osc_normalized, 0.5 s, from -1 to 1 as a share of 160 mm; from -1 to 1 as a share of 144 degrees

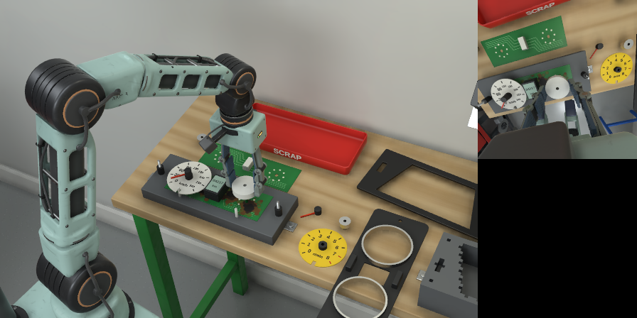R 425 -73 67, -1 0 -100, 13 -99 0, 54. Base. Camera -358 -755 1163, 53 47 -70, 59 -80 -9

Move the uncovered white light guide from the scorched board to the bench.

[0.337, -0.441, 0.005, 0.000, 0.000, 0.000, 0.34, 0.000, 0.000, 0.000]
